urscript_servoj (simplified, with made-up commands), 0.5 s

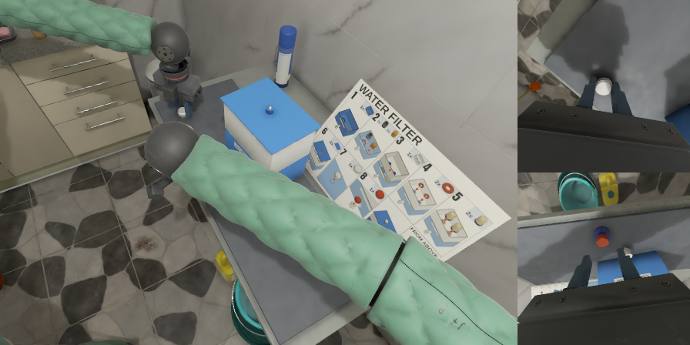R joints 100 23 -98 123 -106 88 -72, 619 61 81, 37 -5 -93, 13 99 -1, 46. L joints 104 61 -110 110 93 -80 71, 724 358 28, 0 0 -100, 39 -92 0, 27. Torso joints 442. Camera 410 -225 664, 42 38 -82, 72 -69 5
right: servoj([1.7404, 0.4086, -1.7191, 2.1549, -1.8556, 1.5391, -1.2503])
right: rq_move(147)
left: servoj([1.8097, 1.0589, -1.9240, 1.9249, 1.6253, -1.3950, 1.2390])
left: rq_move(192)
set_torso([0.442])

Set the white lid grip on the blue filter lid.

left: servoj([1.8932, 1.0616, -1.8864, 1.9253, 1.7015, -1.4848, 1.3449])
left: rq_move(255)
